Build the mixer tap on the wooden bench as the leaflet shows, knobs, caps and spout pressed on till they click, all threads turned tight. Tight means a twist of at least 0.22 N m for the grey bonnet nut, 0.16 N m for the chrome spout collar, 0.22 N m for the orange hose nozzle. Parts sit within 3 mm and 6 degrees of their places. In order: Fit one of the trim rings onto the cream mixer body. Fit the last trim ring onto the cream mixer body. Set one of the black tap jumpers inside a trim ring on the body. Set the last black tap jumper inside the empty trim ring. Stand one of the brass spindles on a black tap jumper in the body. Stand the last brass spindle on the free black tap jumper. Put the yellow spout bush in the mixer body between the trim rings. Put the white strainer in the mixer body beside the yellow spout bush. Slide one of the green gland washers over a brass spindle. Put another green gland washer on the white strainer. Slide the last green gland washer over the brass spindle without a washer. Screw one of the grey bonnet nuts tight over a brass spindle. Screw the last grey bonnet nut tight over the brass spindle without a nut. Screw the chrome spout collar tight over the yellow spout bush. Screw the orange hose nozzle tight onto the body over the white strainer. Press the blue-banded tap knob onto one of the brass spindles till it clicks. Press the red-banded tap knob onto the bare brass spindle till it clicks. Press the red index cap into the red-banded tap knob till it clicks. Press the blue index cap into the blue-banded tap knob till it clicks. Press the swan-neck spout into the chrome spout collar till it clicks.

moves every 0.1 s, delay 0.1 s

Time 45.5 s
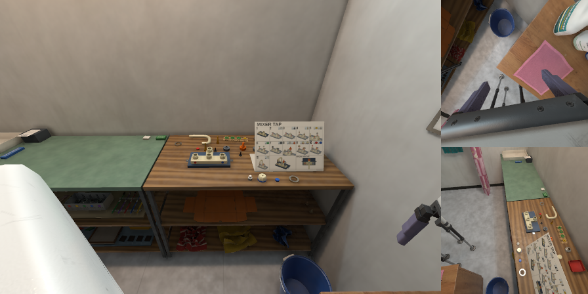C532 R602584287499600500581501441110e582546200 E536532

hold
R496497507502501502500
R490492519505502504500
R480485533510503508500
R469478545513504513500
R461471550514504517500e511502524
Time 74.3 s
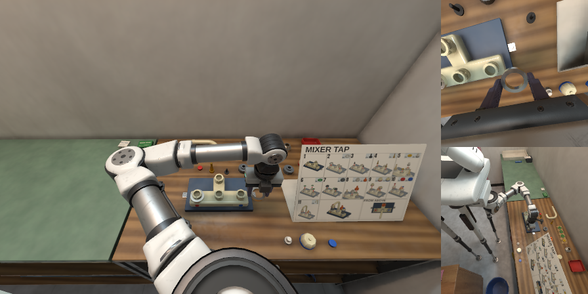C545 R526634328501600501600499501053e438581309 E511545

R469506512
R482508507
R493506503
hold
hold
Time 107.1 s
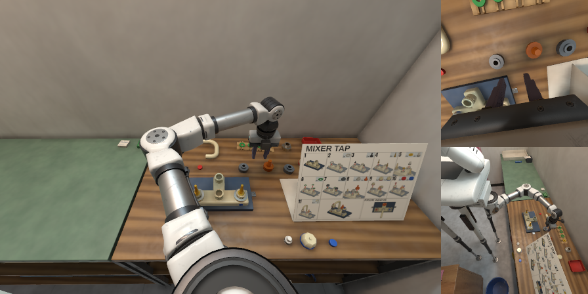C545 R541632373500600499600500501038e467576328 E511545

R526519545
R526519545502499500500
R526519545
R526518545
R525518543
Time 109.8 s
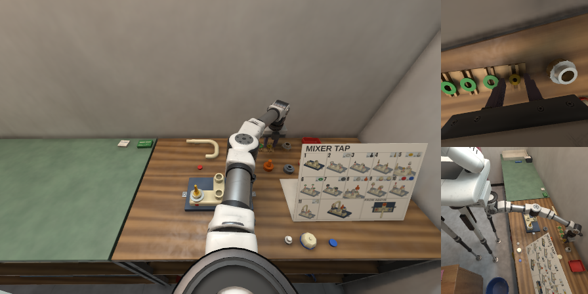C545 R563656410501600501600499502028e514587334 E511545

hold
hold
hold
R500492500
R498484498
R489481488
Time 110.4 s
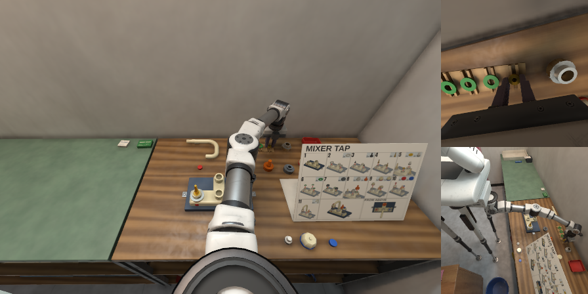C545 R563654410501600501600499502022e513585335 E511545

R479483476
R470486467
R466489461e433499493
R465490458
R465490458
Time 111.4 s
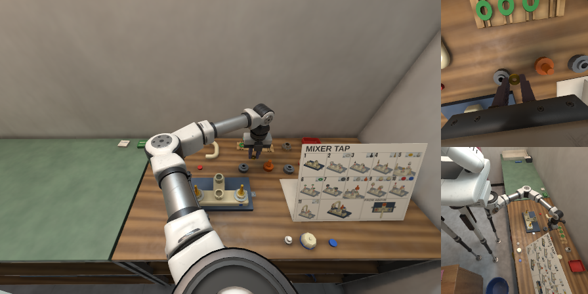C545 R531640373501600502600499502022e454580322 E511545

R465491458e459499470
R464492458e460500467
R464493458e463500465
R464494458498500500500
R465495459
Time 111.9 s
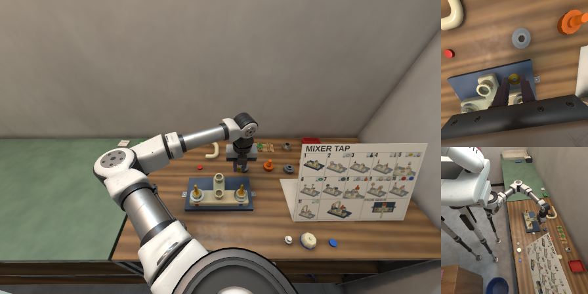C545 R513636351501600502600499502022e433579304 E511545

R465497459
R467498461
R475501470
R485506482
R493506492
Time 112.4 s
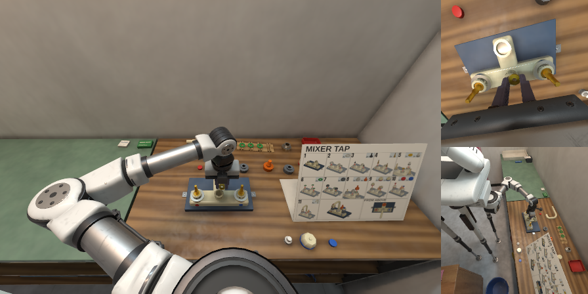C544 R497635332501600501600499502022e420579284 E511545

hold
hold
R500505500
R500509500
R500510500
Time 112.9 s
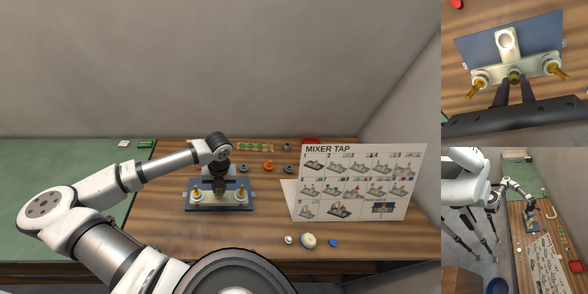C545 R496638331501600500600499502022e420580283 E511545

R500509500
hold
hold
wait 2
R500500500500500500511
hold
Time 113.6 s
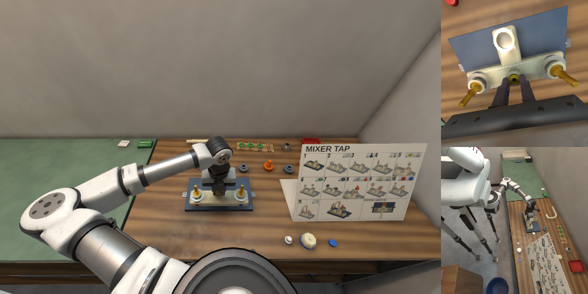C545 R496641331501600501600499502022e420581283 E511545

hold
hold
hold
hold
hold
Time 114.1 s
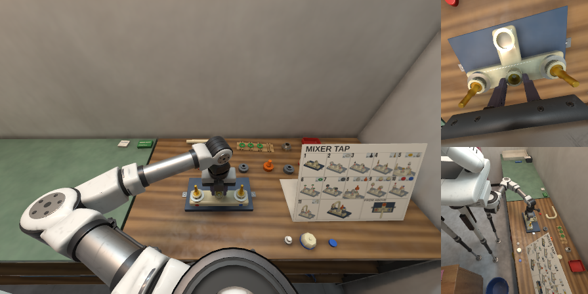C545 R496641331501600501600499502033e420581283 E511545

hold
R500493500
R501485499500500500495
R510478494e503491507
R522476487e507491515
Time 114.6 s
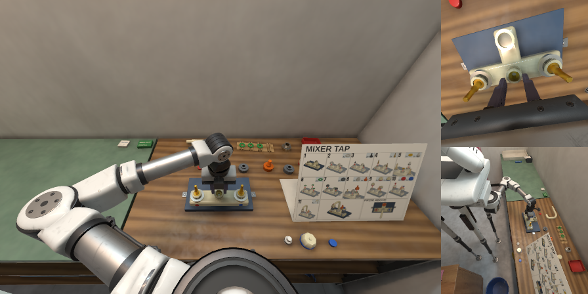C545 R497636331501600501600499502033e420579283 E511545

R533484480e513493524
R540495476e518496531
R544504474500500500500e523500537
R544507474e528502539
R544509474
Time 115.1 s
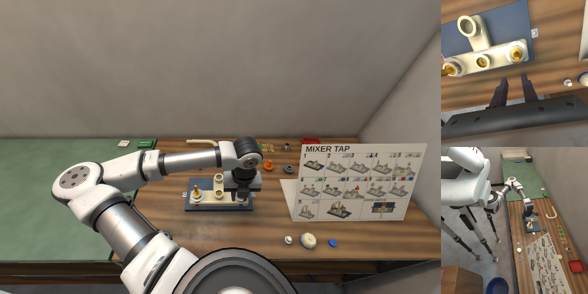C545 R519632318500600501600500502028e431576301 E511545

R544510474
R543511474
R542513474
R542515475e550512535
R542517476
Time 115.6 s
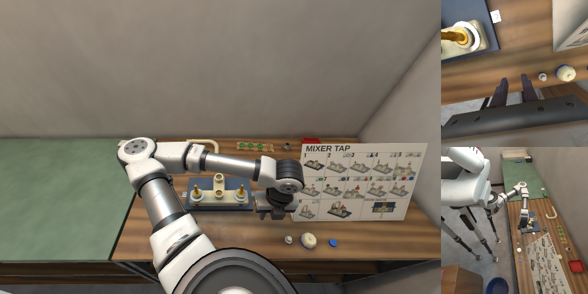C545 R542639304500600501600500502028e454580322 E511545

R540518477
R535519479
R523518486
R510516494
R502509499
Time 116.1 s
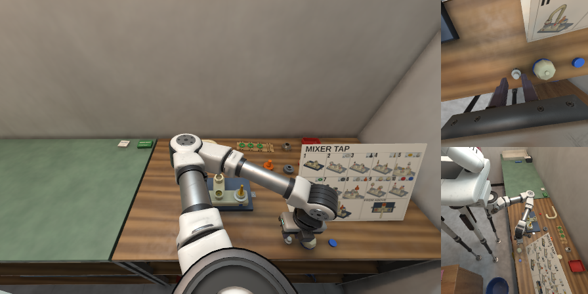C545 R557649296500600500600500502028e474586331 E511545

R500503500
hold
hold
R501505499
R501510498501500500500
R501513498
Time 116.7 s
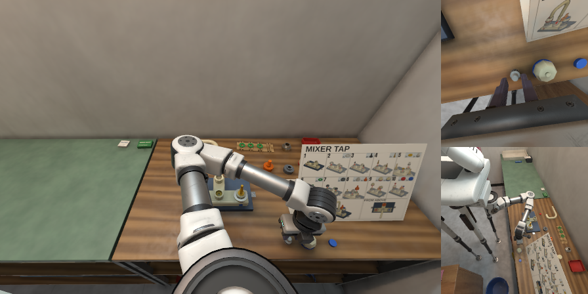C545 R557651296500600500600500502028e475587331 E511545

R500512499
R500508500
hold
hold
R500499500500500500472
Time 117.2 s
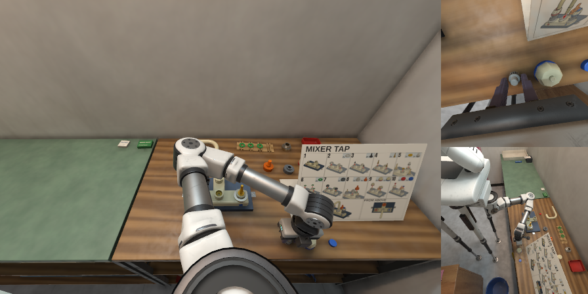C545 R557655295500600501600500502028e476589331 E511545

hold
hold
hold
hold
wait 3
R500493500e498501500
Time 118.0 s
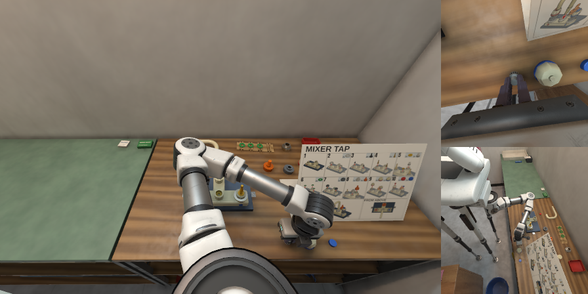C545 R557655295500600501600500502013e476589331 E511545

R498484501
R487477508
R474474516
R464475521
R460477523e446483473
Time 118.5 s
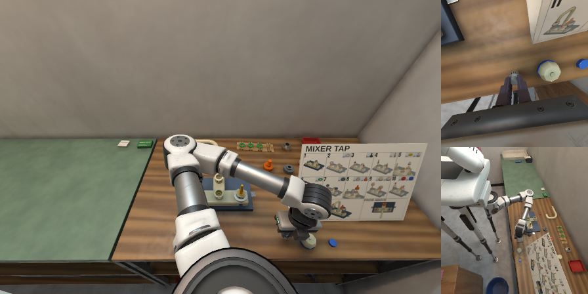C545 R550645300501600501600499502013e461581326 E511545

R459477524e447487468
R459478525
R459478526
R459480526
R460481528
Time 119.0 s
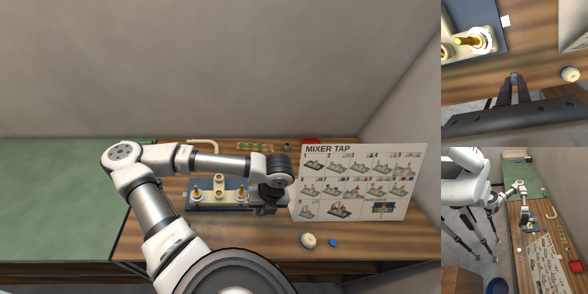C545 R528633313501600501600499502013e436575307 E511545

R460484531
R461487534e478500470
R463491536
R466496540
R469502542500500501500
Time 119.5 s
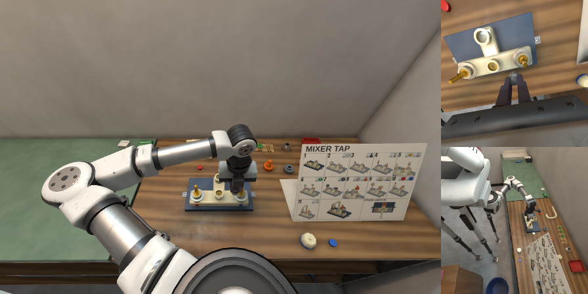C545 R507626330501600501600499502013e425574292 E511545

R475509543
R481513541
R489515530
R495514517
R499509506
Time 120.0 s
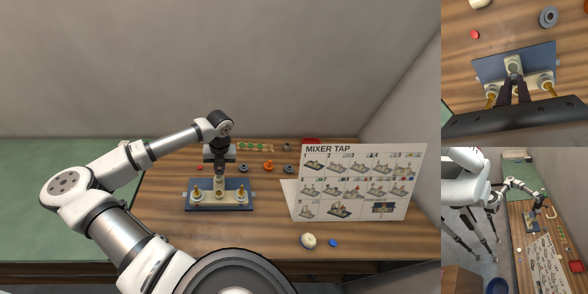C545 R496631349500600501600500502013e426577293 E511545

hold
hold
hold
R500505501
R501509501
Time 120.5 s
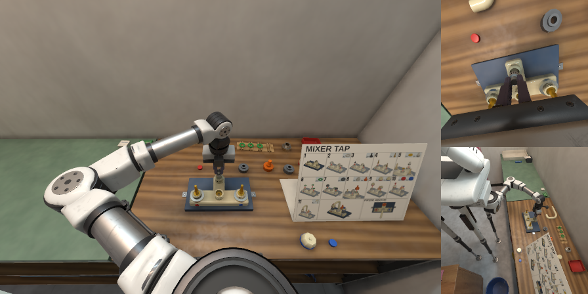C545 R496633350500600501600500502013e426577294 E511545

R501512500
R500513499
R500513500
R500511500
R500506500
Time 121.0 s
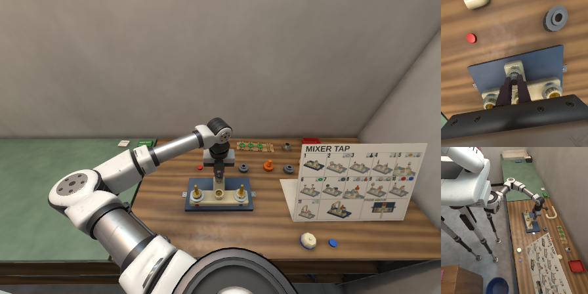C545 R496639350500600501600500502013e426580294 E511545

R500502500
hold
hold
R500500500500500500510
hold
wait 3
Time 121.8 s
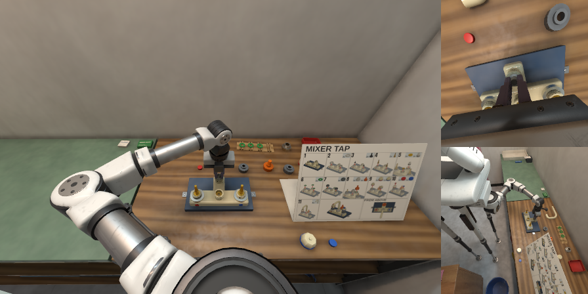C545 R496640350500600501600500502023e426581294 E511545

hold
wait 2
R500491500
R502483503500500500515
R513482515
R526487528
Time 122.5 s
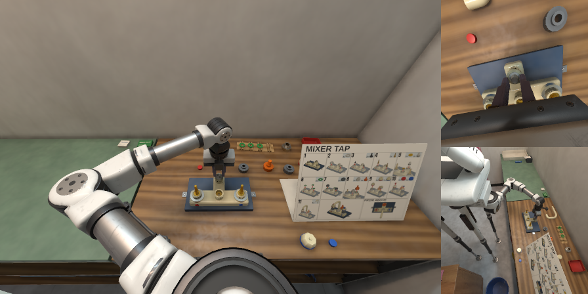C545 R497636351500600501600500502023e428578297 E511545

R534496538e531501539
R537503541
R538508542
R538510542
R537511542
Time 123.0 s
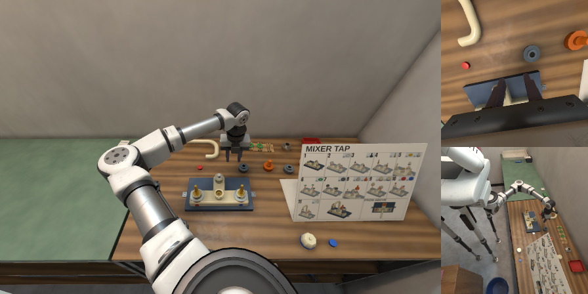C545 R515635371500600500600500502038e447579317 E511545

R537512542
R538513543
R538513543
R537514542
R537514542501500499500
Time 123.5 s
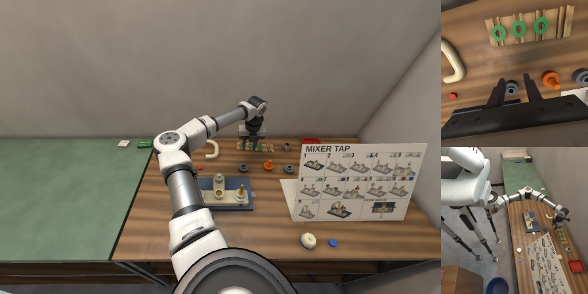C545 R535642394500600500600500502038e475581331 E511545

R536514542
R534514539
R523516526
R511517513
R501511505
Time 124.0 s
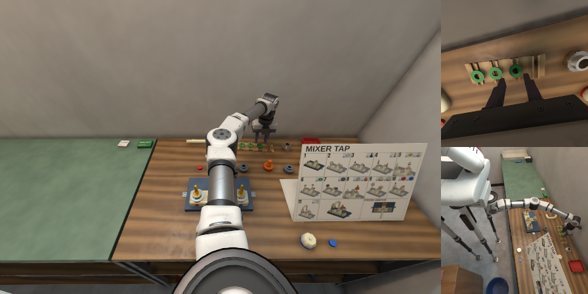C545 R550649411501600500600499502038e501584335 E511545

hold
hold
hold
R500505499
R500510499
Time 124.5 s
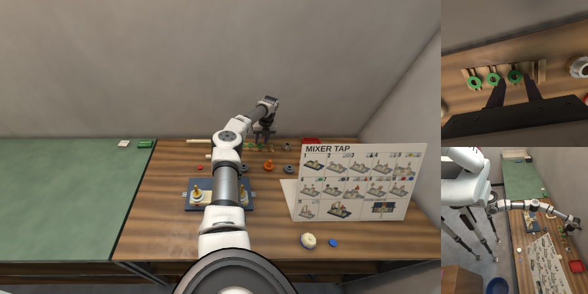C545 R550652412501600501600499502038e503585335 E511545

R500512499
R500511499
R500507500
hold
R500500500
